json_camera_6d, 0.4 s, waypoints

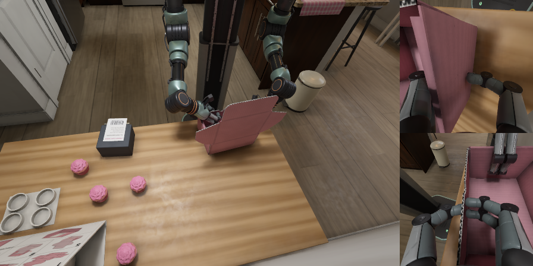R 78 -80 889, 69 14 71, 38 76 -53, 0, tips 0 -10 128, 12 6 129, -12 5 130. L 214 -29 907, -47 62 63, 83 6 56, 5, tips 0 9 122, 12 -14 132, -12 -14 132. Base. Camera 1506, 6 -58 -81
{"right": {"position": [0.078, -0.080, 0.889], "rotation": [0.613, -0.637, -0.468, 0.384, 0.758, -0.527], "gripper": 0.000, "thumb": [0.000, -0.010, 0.128], "index": [0.012, 0.006, 0.129], "middle": [-0.012, 0.005, 0.130]}, "left": {"position": [0.214, -0.029, 0.907], "rotation": [-0.309, -0.780, 0.544, 0.827, 0.062, 0.559], "gripper": 0.005, "thumb": [0.000, 0.009, 0.122], "index": [0.012, -0.014, 0.132], "middle": [-0.012, -0.014, 0.132]}, "base": [0.000, 0.000, 0.000]}

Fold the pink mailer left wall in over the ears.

{"right": {"position": [0.077, -0.080, 0.894], "rotation": [0.613, -0.637, -0.468, 0.392, 0.759, -0.520], "gripper": 0.000, "thumb": [0.000, 0.004, 0.118], "index": [0.012, -0.006, 0.123], "middle": [-0.012, -0.006, 0.123]}, "left": {"position": [0.211, -0.018, 0.921], "rotation": [-0.309, -0.780, 0.544, 0.832, 0.055, 0.552], "gripper": 0.000, "thumb": [0.000, 0.000, 0.122], "index": [0.012, 0.001, 0.123], "middle": [-0.012, 0.001, 0.123]}, "base": [0.000, 0.000, 0.000]}
